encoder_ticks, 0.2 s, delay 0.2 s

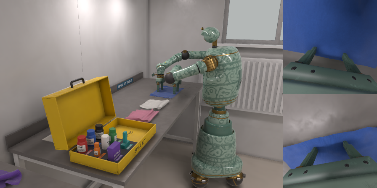R joints 102 -6 -120 56 -93 79 -144, 552 32 14, 1 0 -100, -1 -100 0, 84. L joints 76 20 -85 110 107 -116 127, 394 33 14, 1 0 -100, 0 -100 0, 85. Torso joints 289. Base. Camera -260 2138 667, 41 -86 -30, -90 -43 -1
3205,1975,686,2688,992,2944,413,84,2910,2274,1085,3302,3261,724,3497,85,289,0,0,2048

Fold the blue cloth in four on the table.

3200,1973,687,2686,991,2937,421,70,2905,2279,1087,3299,3260,728,3487,71,288,0,0,2048
